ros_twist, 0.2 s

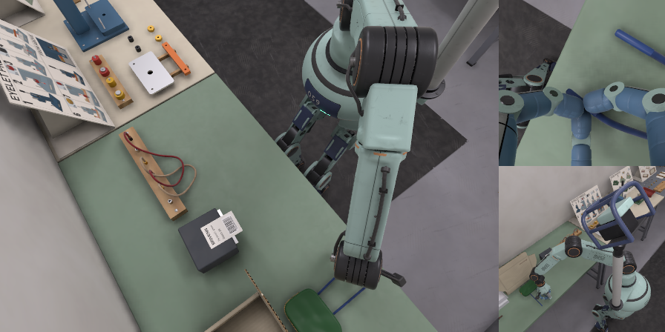R 345 405 21, -32 6 -95, 94 -13 -32, 2, tips 0 -7 130, 11 4 133, -7 4 132. Base. Camera 602 326 856, -24 -33 -91, -76 65 -4

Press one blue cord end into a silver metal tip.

twist: {linear: {x: -0.073, y: -0.057, z: 0.040}, angular: {x: -0.02, y: 0.03, z: 0.04}}
gripper: {position: 0.003}
thumb: {thumb_x: 0.000, thumb_y: 0.000, thumb_z: 0.000}
index: {index_x: 0.000, index_y: 0.000, index_z: 0.000}
middle: {middle_x: 0.000, middle_y: 0.000, middle_z: 0.000}
cmd_vel: {linear: {x: 0.000, y: 0.000}, angular: {z: 0.00}}
